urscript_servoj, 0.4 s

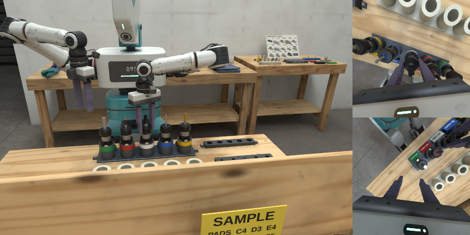R joints 147 45 -121 122 -51 83 112, 332 -188 240, 0 0 -100, 75 66 0, 59. L joints 110 24 -98 119 -74 82 -59, 333 52 133, 0 0 -100, 48 -88 0, 48. Torso joints 329. Base. Camera 1347 31 611, -91 14 -39, 14 99 1
servoj([2.5574, 0.7910, -2.1033, 2.1263, -0.8955, 1.4566, 1.9606]) # right
rq_move(137) # right
servoj([1.9154, 0.4204, -1.7126, 2.0686, -1.2906, 1.4260, -1.0322]) # left
rq_move(159) # left
set_torso([0.329])
set_base([0.000, 0.000, 0.0000])

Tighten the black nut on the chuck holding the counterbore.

servoj([2.5573, 0.7914, -2.1033, 2.1246, -0.8949, 1.4579, 1.9592]) # right
servoj([1.8423, 0.4220, -1.6491, 2.0675, -1.3353, 1.4848, -1.8803]) # left
rq_move(179) # left
set_base([0.000, 0.000, -0.0002])
